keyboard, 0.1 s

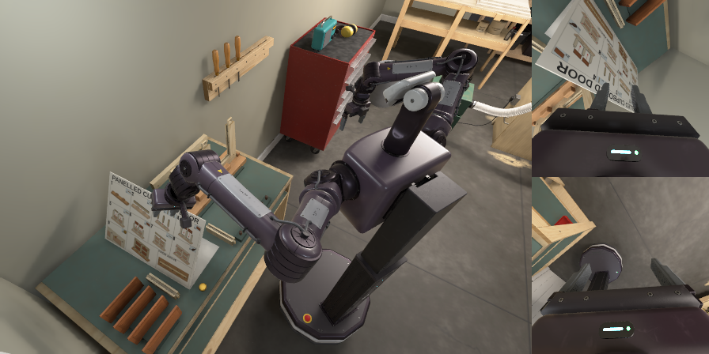R 452 820 1043, 0 100 0, 86 0 50, 110. L -272 720 455, -48 87 11, -84 -42 -36, 40. Base. Camera 1050, 4 76 64, 100 -5 0

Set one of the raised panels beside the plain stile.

L> a1 f3 s23 k3 e2 l1 x5
